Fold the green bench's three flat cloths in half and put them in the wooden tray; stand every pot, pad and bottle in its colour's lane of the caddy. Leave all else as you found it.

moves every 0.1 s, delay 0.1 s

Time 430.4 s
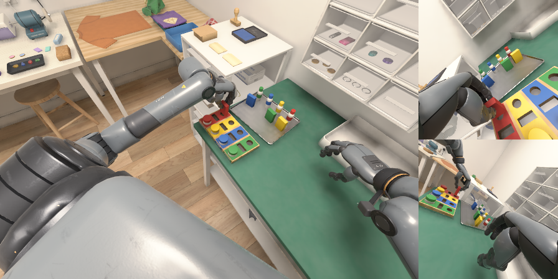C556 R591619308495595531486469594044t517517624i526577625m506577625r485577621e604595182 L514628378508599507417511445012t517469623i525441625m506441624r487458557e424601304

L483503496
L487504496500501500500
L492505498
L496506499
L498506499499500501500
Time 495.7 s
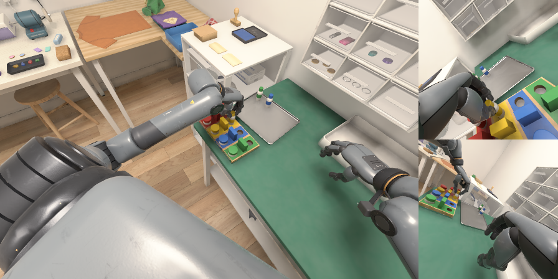C556 R591619308495595531486469594044t517517624i526577625m506577625r485577621e604595182 L523631369509599506420510441010t517466624i525439624m506440624r486457556e428605301

L500504500
L500503499
hold
hold
hold
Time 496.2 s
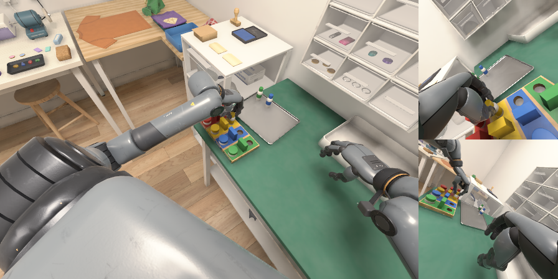C556 R591619308495595531486469594044t517517624i526577625m506577625r485577621e604595183 L523632369509599506420511441010t517466624i525439624m506440624r486457556e428606301

Lt500495498i500502499m500502499
Lt500501500i500501500m500501500
Li500499500m500499500
Lt500501500i500498500m500498500
Lt500502500i500497500m500497500
L500501501t500503500i500497500m500497500
Lt500504500i500497500m500496500
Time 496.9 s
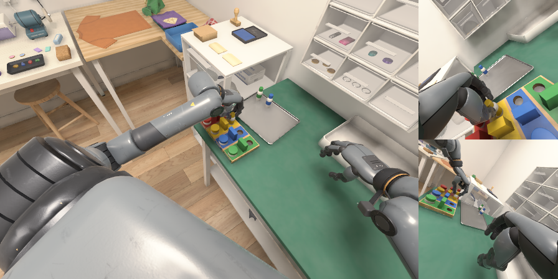C556 R591619308495595531486469594044t517517624i526577625m506577625r485577621e604595182 L523632369509599505420510441017t516469624i525436624m506437624r486457556e428606301

Lt500504500i500499500m500498500r500501502
Lr500501505
Lr500501505
L500499500r500501505
L500497500i500499500m500499500r500501505
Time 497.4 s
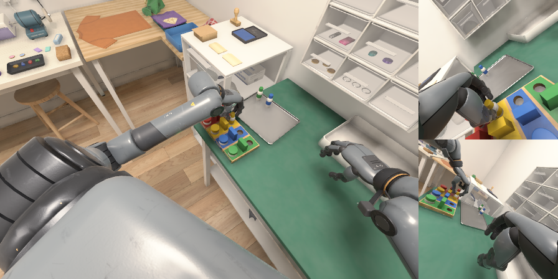C556 R591619308495595531486469594044t517517624i526577625m506577625r485577621e604595182 L523632369509599506420510441022t516473624i525435624m506435624r487459562e428606301

L500494500r500501505
L500491500
L500490500
L500490500
L501491500
